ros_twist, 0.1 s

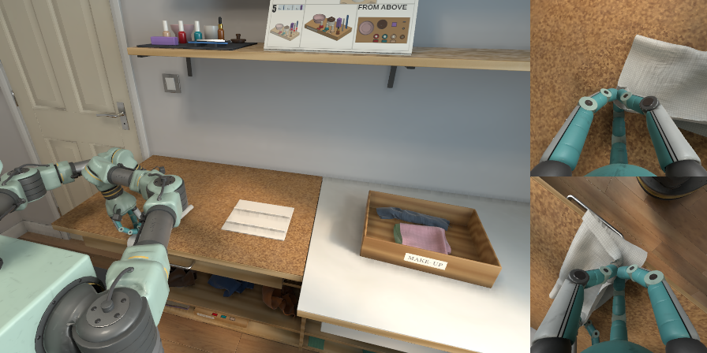R 484 123 29, 10 -24 -97, -6 97 -25, 0, tips 0 -10 145, 5 3 143, -6 5 144. L 689 129 26, 30 -50 -81, -76 -64 11, 0, tips 0 4 147, 5 -5 149, -8 -4 148. Base. Camera -168 -502 666, 85 23 -47, 26 -97 1

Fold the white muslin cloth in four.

right_twist: {linear: {x: 0.000, y: 0.000, z: 0.000}, angular: {x: 0.00, y: 0.00, z: 0.00}}
right_gripper: {position: 0.000}
right_thumb: {thumb_x: 0.000, thumb_y: -0.030, thumb_z: 0.017}
right_index: {index_x: 0.038, index_y: 0.016, index_z: 0.018}
right_middle: {middle_x: -0.034, middle_y: 0.021, middle_z: 0.017}
left_twist: {linear: {x: 0.000, y: 0.000, z: 0.000}, angular: {x: 0.00, y: 0.00, z: 0.00}}
left_gripper: {position: 0.003}
left_thumb: {thumb_x: 0.000, thumb_y: 0.048, thumb_z: 0.016}
left_index: {index_x: 0.043, index_y: -0.033, index_z: 0.021}
left_middle: {middle_x: -0.041, middle_y: -0.021, middle_z: 0.020}
cmd_vel: {linear: {x: 0.000, y: 0.000}, angular: {z: 0.00}}
